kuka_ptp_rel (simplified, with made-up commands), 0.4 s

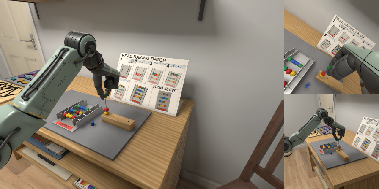R joints 17 12 116 8 -92 -2, 603 -98 915, 2 9 -100, 99 -17 0, 3, tips 20 40 149, 21 71 151, 8 53 79, -14 50 71. Torso joints 636. Base. Camera 90 -430 1208, 85 27 -45, 30 -95 1

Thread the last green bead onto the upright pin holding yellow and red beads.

PTP_REL {A1 0.18, A2 -1.96, A3 -2.32, A4 0.11, A5 4.22, A6 -0.77}
GRIP(0.0)
SET_thumb({thumb_x -0.9, thumb_y -7.6, thumb_z 1.7})
SET_index({index_x -0.9, index_y 6.5, index_z 2.1})
